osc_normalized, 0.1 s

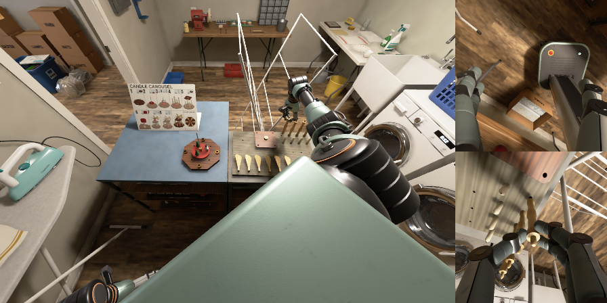R 420 -740 974, -3 -20 -98, 99 -17 0, 8, tips 0 -13 145, 12 12 146, -12 12 147. L 225 255 924, 0 4 -100, -3 -100 -4, 126, tips 0 75 145, 12 -74 147, -12 -74 147. Base. Camera 109 -46 1597, 45 -35 -82, -61 -79 0

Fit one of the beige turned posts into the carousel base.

[0.001, 0.006, 0.002, 0.000, 0.000, 0.000, 1.00, 0.000, 0.000, 0.000, 0.000, 0.000, 0.000, 0.000, 0.000, 0.000, 0.000, 0.000, 0.000, 0.000, 0.000, 0.000, -1.00, 0.000, 0.000, 0.000, 0.000, 0.000, 0.000, 0.000, 0.000, 0.000, 0.000, 0.000, 0.000]
